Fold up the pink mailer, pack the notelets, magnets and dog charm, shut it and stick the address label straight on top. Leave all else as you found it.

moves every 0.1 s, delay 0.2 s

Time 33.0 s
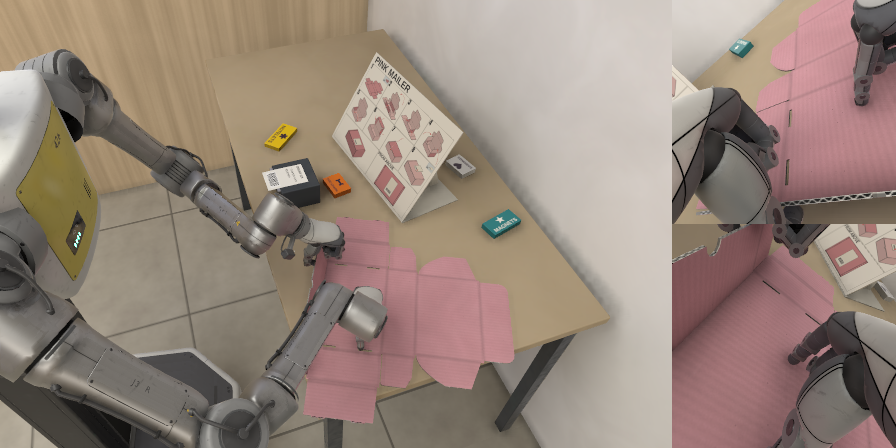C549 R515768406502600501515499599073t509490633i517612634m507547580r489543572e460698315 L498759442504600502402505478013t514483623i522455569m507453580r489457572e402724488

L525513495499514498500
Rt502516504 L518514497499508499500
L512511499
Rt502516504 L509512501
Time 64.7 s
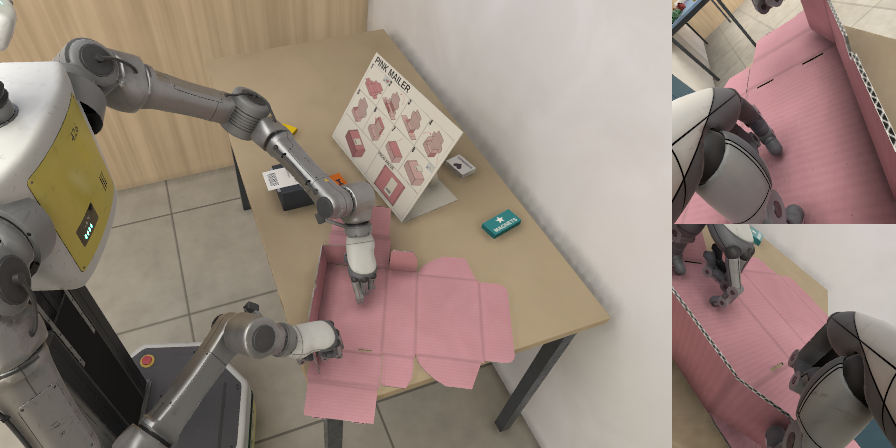C549 R496758381516598506591483537011t514518623i522545569m507547580r489543571e409724302 L513769429501600499481501598034t514484624i516415626m507453580r489457572e445695506

R511496528501473501500
R503495530501474500500
R494495530501476500500 Lt500499502
R488496529501478501500 Li497485503
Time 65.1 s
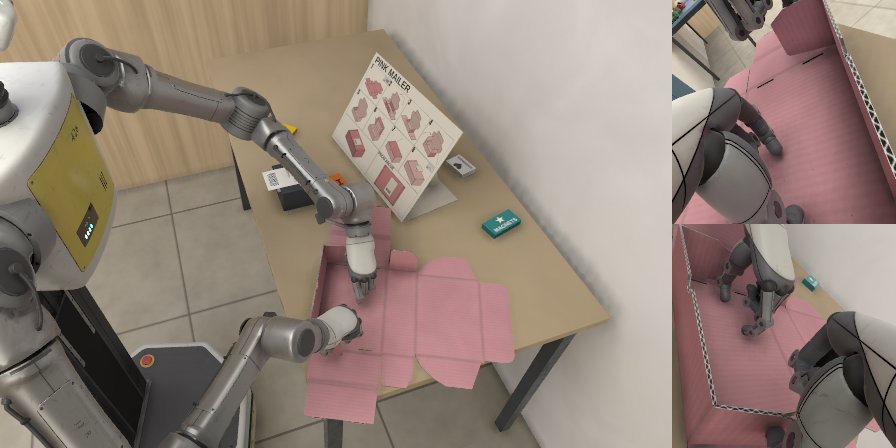C549 R504757391512599512569483570011t514518623i522545569m507547580r489543571e430711296 L513769429501600499481501598034t514484624i516415626m507453580r489457572e445695506

R484499527501480501500
R481501525501483501500
R479503520500488501500
R480504516500492501500
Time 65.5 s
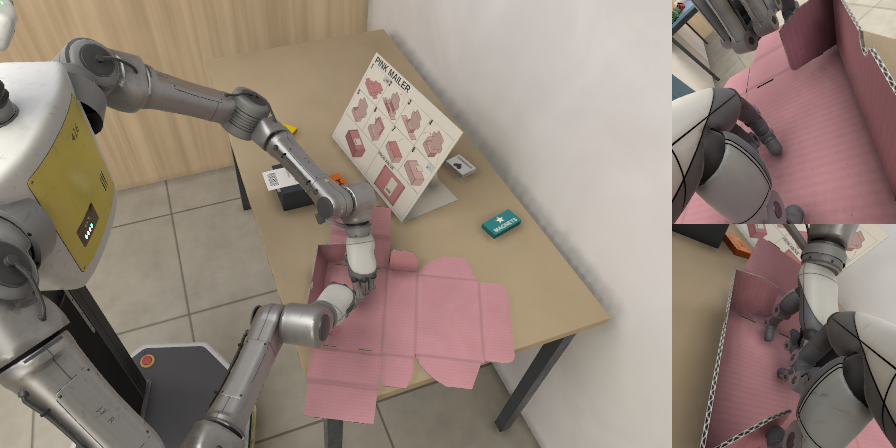C549 R499756404508598515543482589011t514518623i522545569m507547580r489543571e444701297 L513769429501600499481501598034t514484624i516415626m507453580r489457572e445695506

R483505512501494501500
R487505508501496500500
R493503504500498500500
R499501500
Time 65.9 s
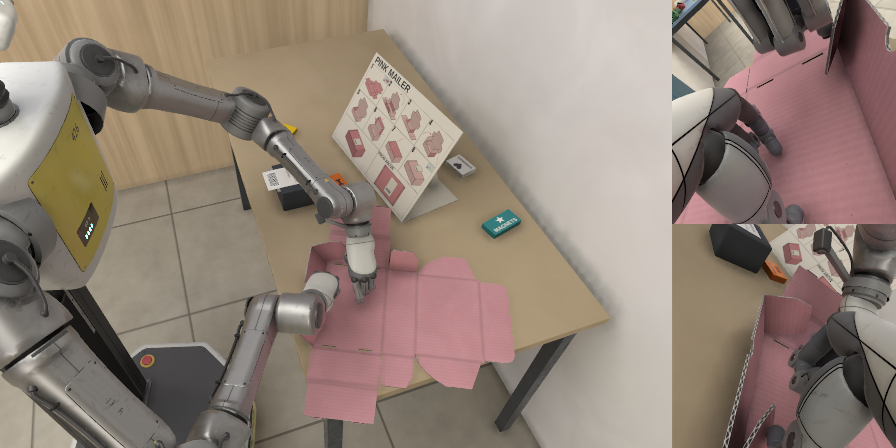C549 R491757411506598517530483594011t514519623i522545569m507547580r489543571e447701300 L513769429501600499481501598034t514484624i516415626m507453580r489457572e445695506

R509499494500502501500
R519497487500504501500
R525496480500506500500
R527497475500508500500
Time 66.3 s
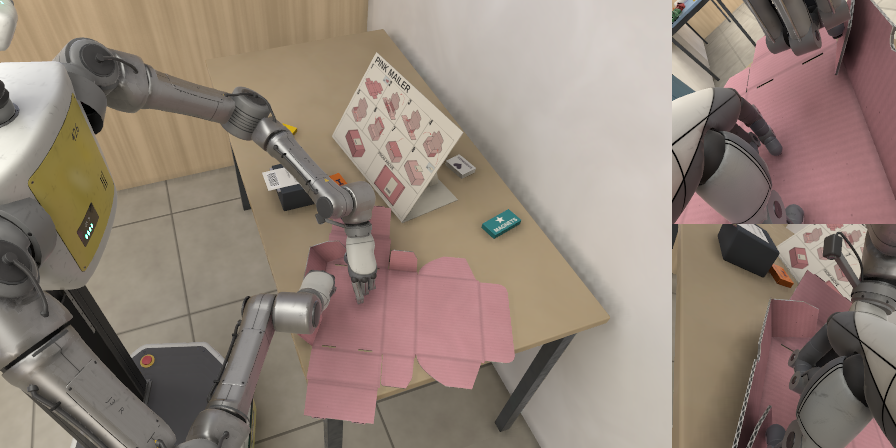C549 R490758412505598516529483594010t515519623i522545569m507547580r489543571e447701300 L513769429501600499481501598034t514484624i516415626m507453580r489457572e445695506

R519499469500509500500 Lt500500502
R512501463500511500500
R506503459499514501500
R505504457497516503500
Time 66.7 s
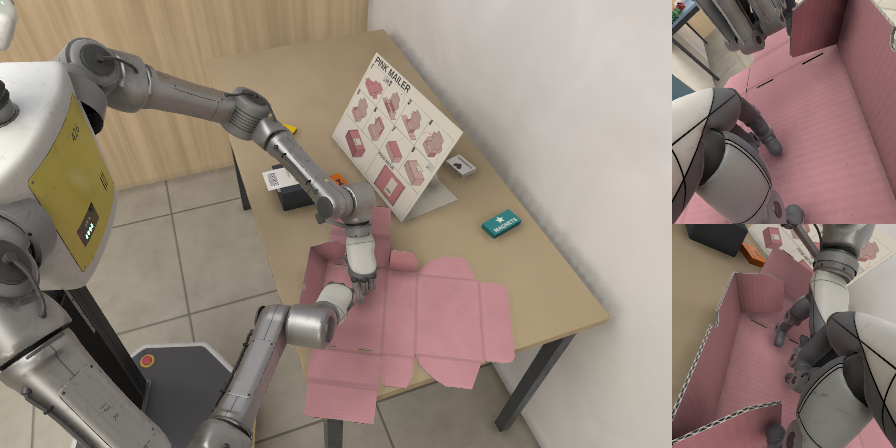C549 R500756401507599516539483590010t515519623i522545569m507547580r489543571e446698295 L513769429500600499481501598034t514484624i516415626m507453580r489457572e445695506

R507506455493517505500
R508507455491519507500
R509508455491520508500
R510509454491520508500e495495490
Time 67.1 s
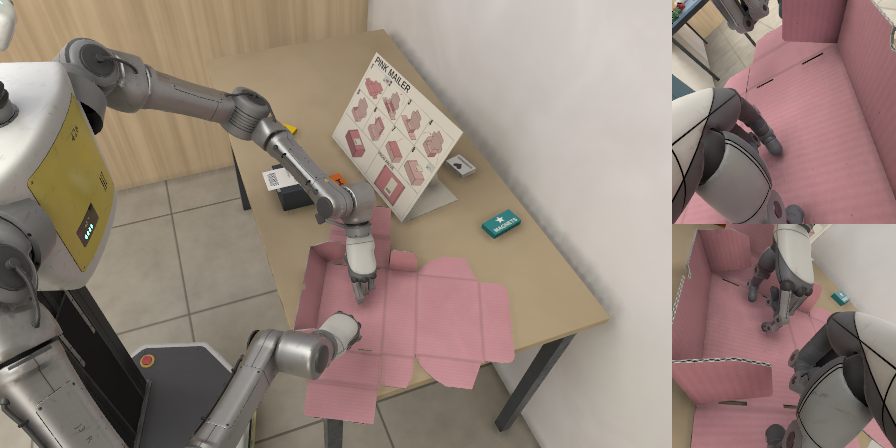C549 R502758382506599509560489579010t515519623i522545569m507547580r489543571e436699286 L513769429501600499481501598034t514484624i516415626m507453580r489457572e445695506

R512513454492520507500
R513516458495520506500
R511516464496518504500
R509512472497514503500 Lt500500502
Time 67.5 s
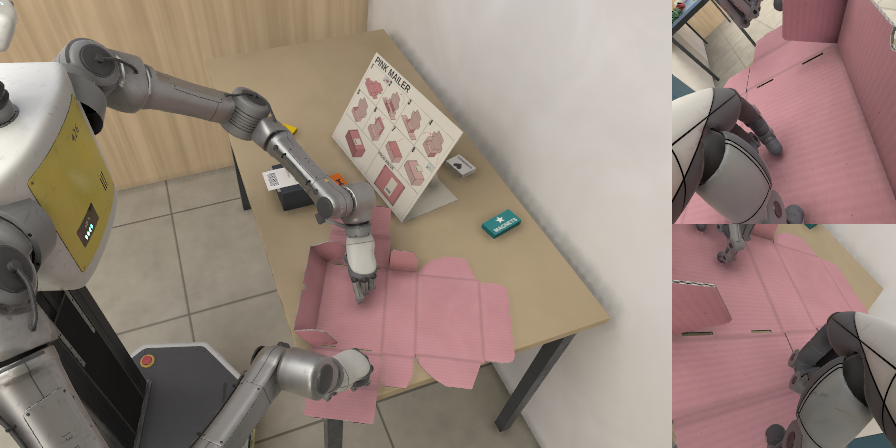C549 R506762361495600497581506558010t515519623i522545569m507547580r489543571e432698281 L513769429501600499481501598034t514484624i516415626m507453580r489457572e445695506

R505508484498508502500 Li497484503
hold
hold
Lt500501502
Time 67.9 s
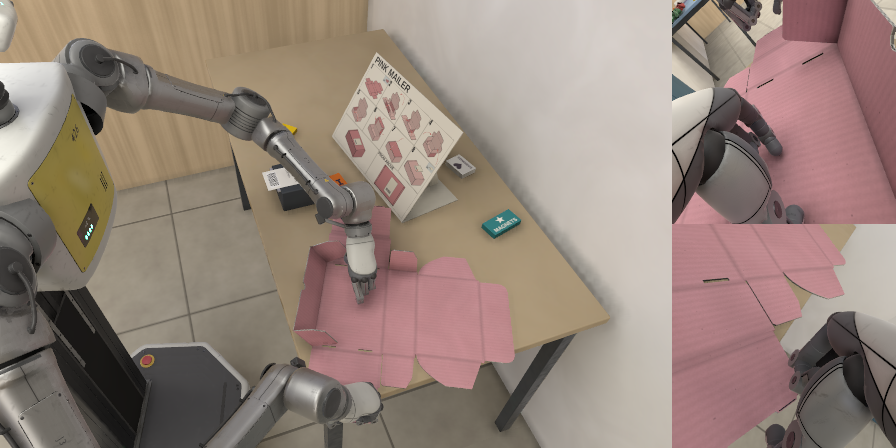C549 R509767349489599495591512539010t515519623i522545569m507547580r489543571e429699281 L513769429501600499481501598034t514484624i516415626m507453580r489457572e445695506

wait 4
R501501501
hold
hold
hold
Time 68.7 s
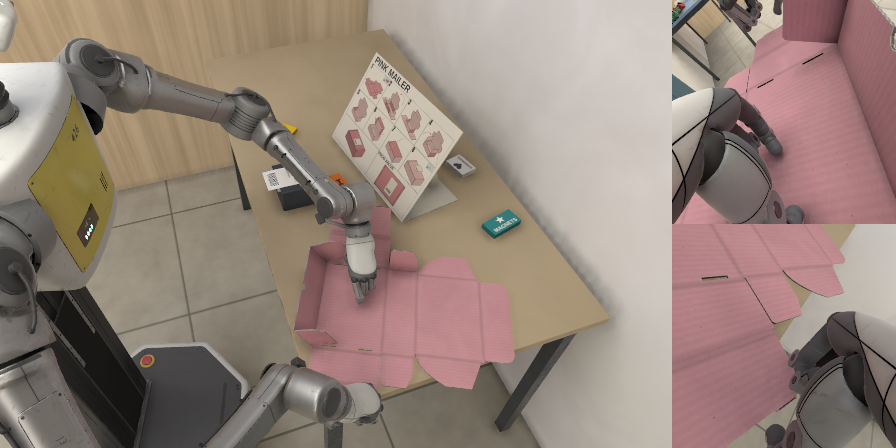C549 R509767349489599495591512540010t515519623i522545569m507547580r489543571e429700281 L513769429501600499481501598034t514484624i516415626m507453580r489457572e445695506

R500503499505494498500
R499507499510489495500
R499510497514485493500
R499512497515483493500
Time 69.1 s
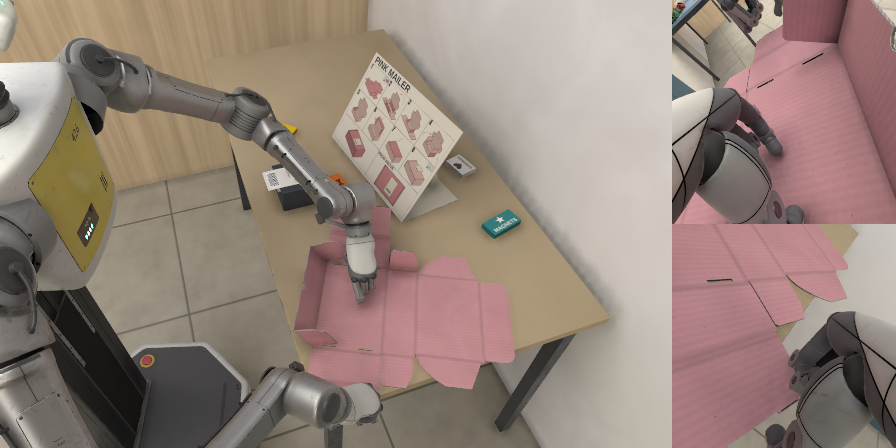C549 R509768349491600499589508545010t515519623i522545569m507547580r489543571e429699280 L513769429500600499481501598034t514484624i516415626m507453580r489457572e445695506

R500512498512487495500
R501511501507493497500 Li497483502
R501509503
R501507504
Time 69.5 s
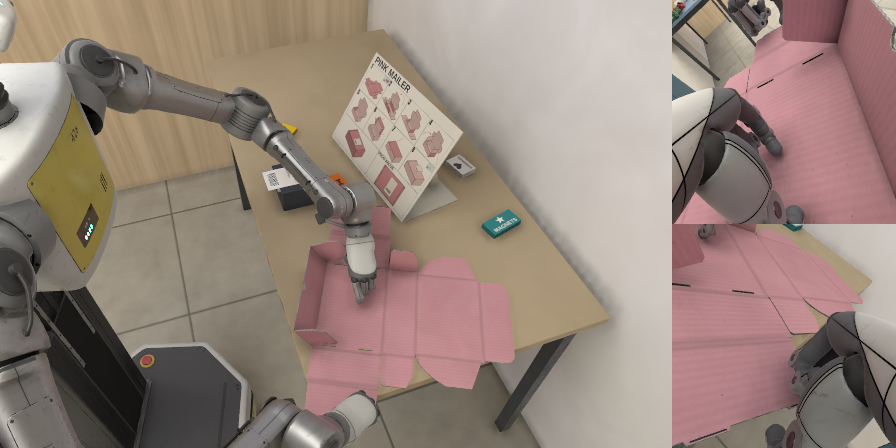C549 R509772350499599516578491562010t515519623i522545569m507547580r489543571e426695275 L513769429501600499481501598034t514484624i516415626m507453580r489457572e445695506

R501504504500500500500
R501500505
R502496506
R502493507
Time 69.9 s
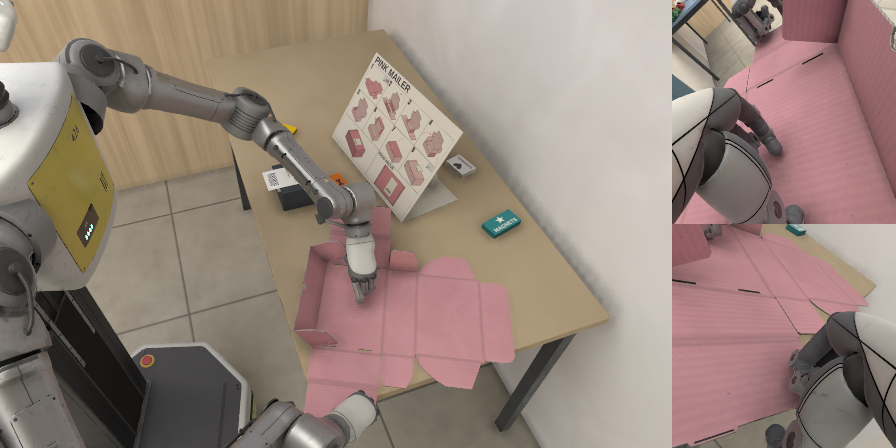C549 R509775351499598517577489563010t515519623i522545569m507547580r489543571e427696276 L513769429501600499481501598034t514484624i516415626m507453580r489457572e445695506

R502488507
R502485508
R502483509
R501482510
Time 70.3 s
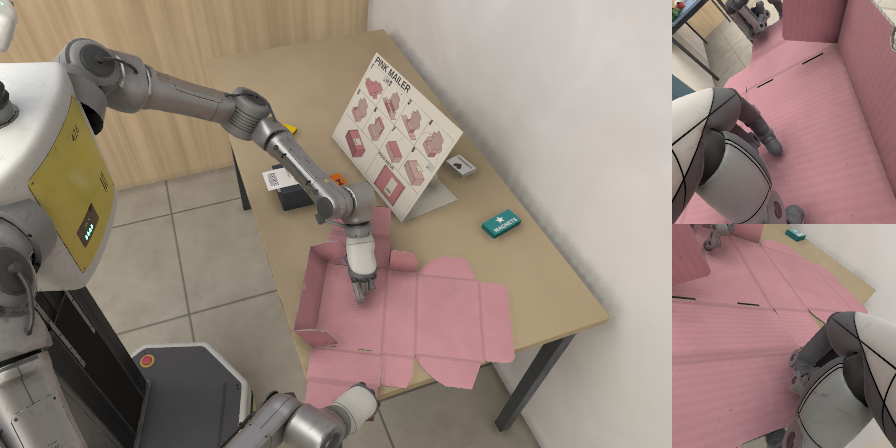C549 R509769355499599517577489563010t514519623i522545569m507547580r489543571e428696276 L513769429501600499481501598034t514484624i516415626m507453580r489457572e445695506

R501482510
R501481510
R498477510497497501500
R495473512493495502500
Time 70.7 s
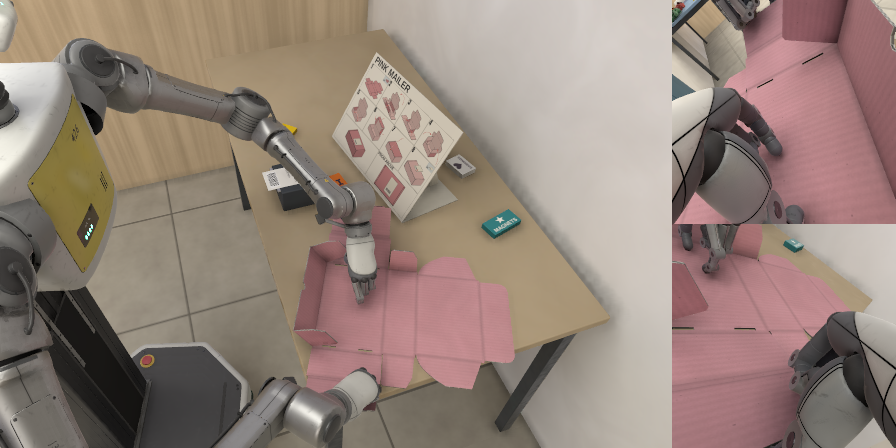C549 R510762358499598517577489563011t514519623i522545569m507547580r489543571e429695276 L513769429500600499481501598034t514484624i516415626m507453580r489457572e445695506

R496471518490495504500
R497472524488494504500 Li496483502
R499475530487494504500
R501479533488494503500e538488526
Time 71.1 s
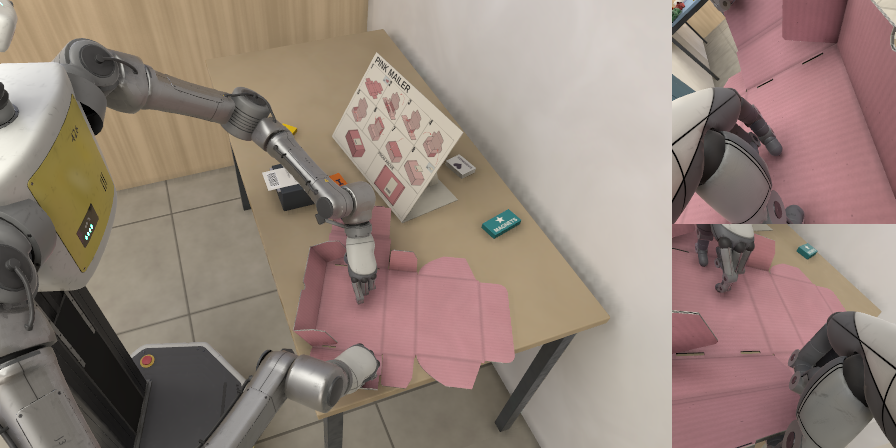C549 R508751364496600506573499569011t514519623i522545569m507547580r489543571e435690276 L513769429501600499481501598034t514484624i516415626m507453580r489457572e445695506

R501482535493495502500e533491526
R501485535497497501500
R502488535499498501500
R502491535
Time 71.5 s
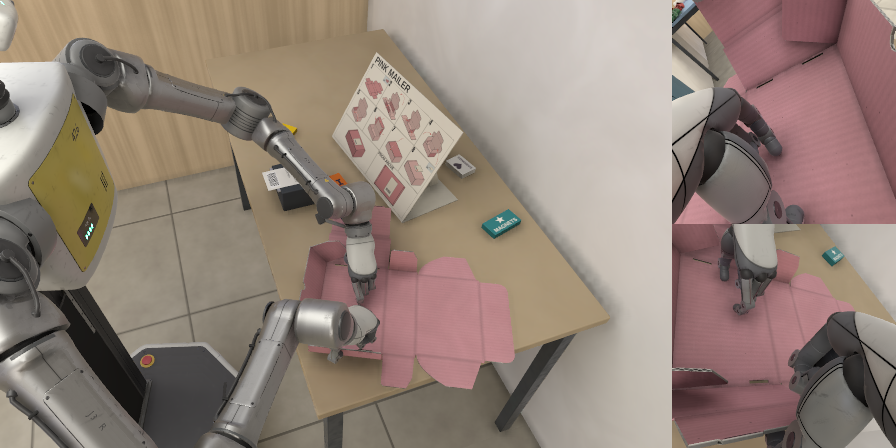C549 R507742378492599492567511574011t514519623i522545569m507547580r489543571e450685286 L513769429500600499482501598034t514484624i516415626m507453580r489457572e445695506

R502495529
R502498519
R501502498 Lt500502502i497483503
R501506475
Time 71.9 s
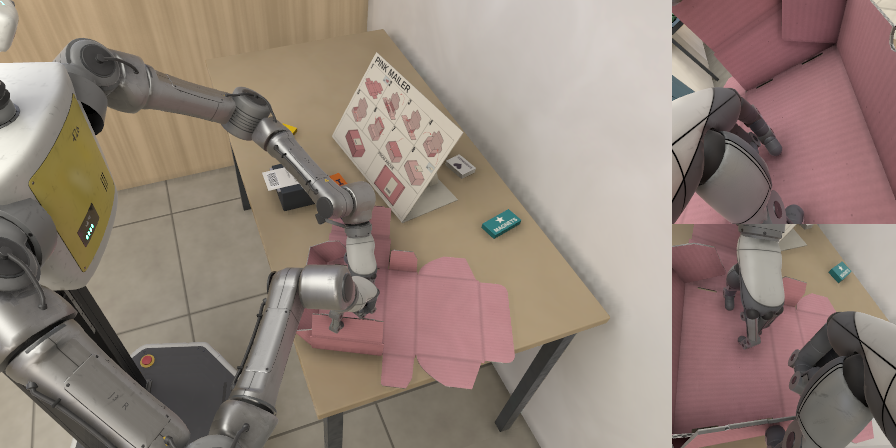C549 R508738392492599491566512574011t514519623i522545569m507547580r489543571e457686297 L513769429500600499482501598034t514484624i516415626m507453580r489457572e445695506

R505510459502501500500
R510514453503502499500
R520517455504504499500
R529518461506505499500
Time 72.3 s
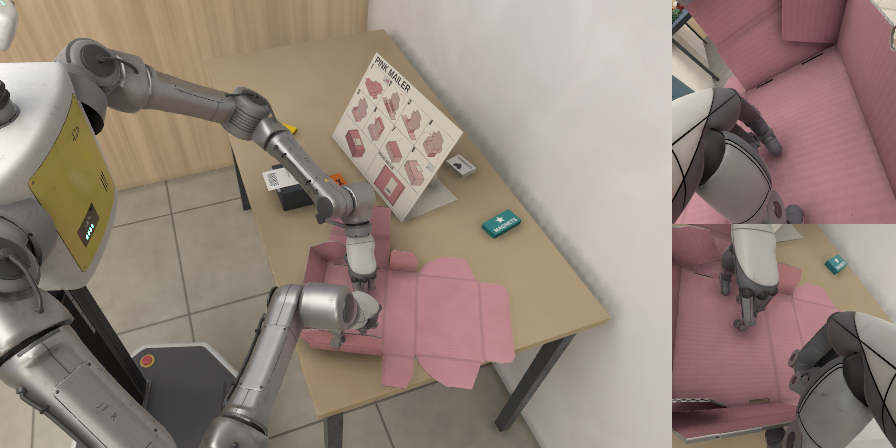C549 R509741380492599492567511574011t514519623i522545569m507547580r489543571e454685291 L513769429501600499481501598034t514484624i516415626m507453580r489457572e445695506

R538517468507504499500
R545515475506504498500
R547516488500507500500
R543520500495511502500
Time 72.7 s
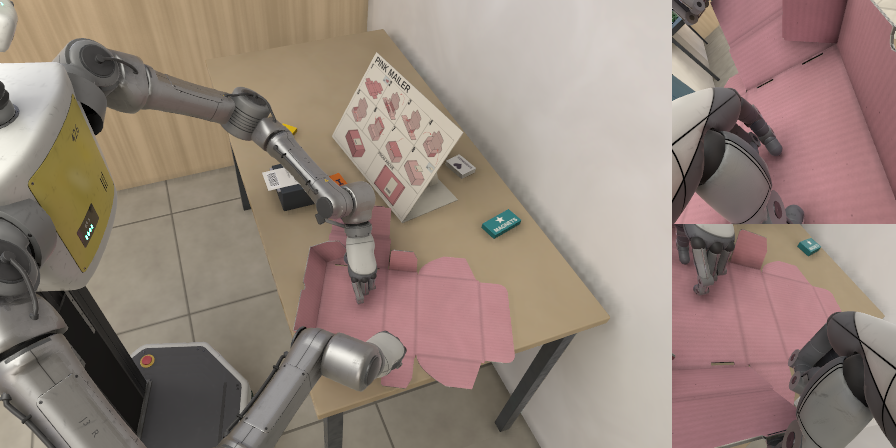C549 R522748365494600502571503570011t514519623i522545569m507547580r489543571e448684283 L513769429501600499481501598034t514484624i516415626m507453580r489457572e445695506

R531527509492516502500
R518532512492519502500
R507531510494518501500e502522529
R502526505497514500500
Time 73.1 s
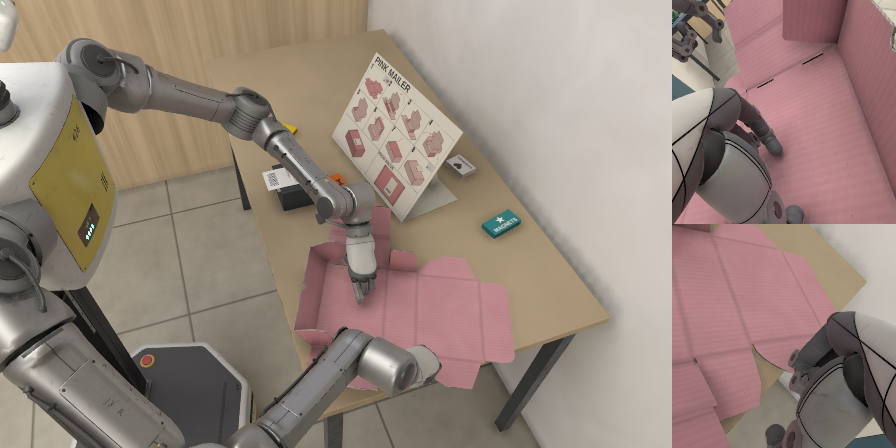C549 R538758364490599497583510555010t514519623i522545569m507547580r489543571e455688295 L513769429500600499481501598034t514484624i516415626m507453580r489457572e445695506

R500516502499508499500
R499507501 Li497482502
hold
hold
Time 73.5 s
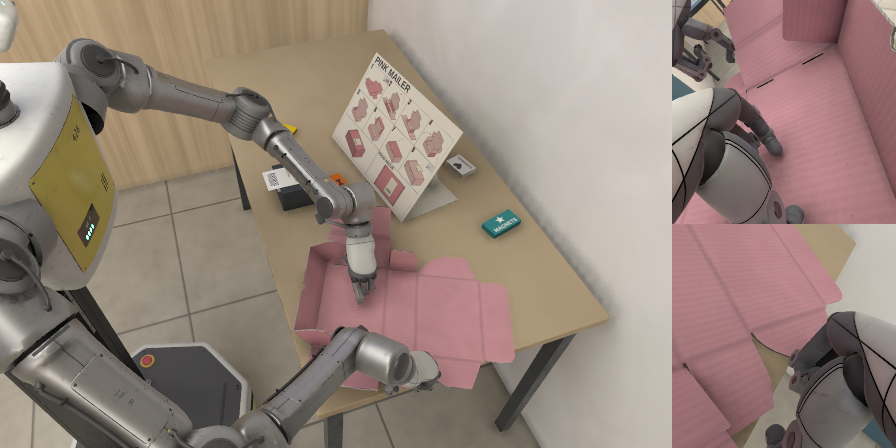C549 R539767366489599495591512540010t514519623i522545569m507547580r489543571e455695304 L513769429501600499481501598034t514484624i516415626m507453580r489457572e445695506

R503504500505494500500
R506507500510487500500
R509509499514482500500
R511510499516480499500
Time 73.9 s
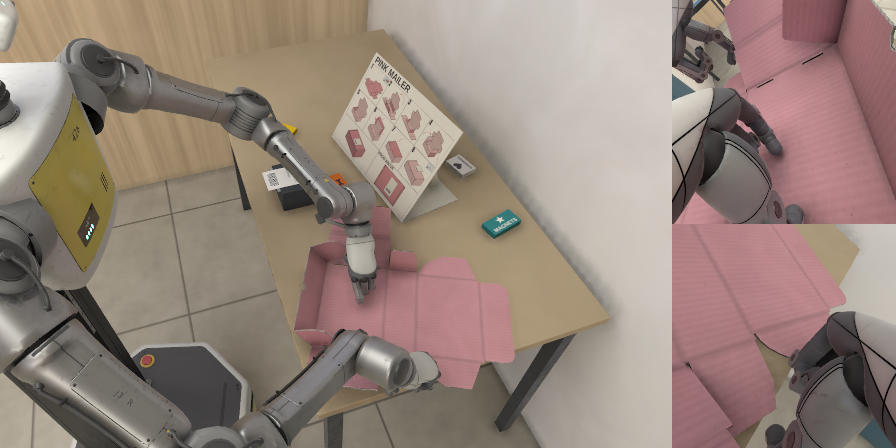C549 R540768367489599501587509549010t514519623i522545569m507547580r489543571e455694303 L513769429501600499481501598034t514484624i516415626m507453580r489457572e445695506

R510511500513485499500
R508510502508491499500
R504509503504496500500
R502507502
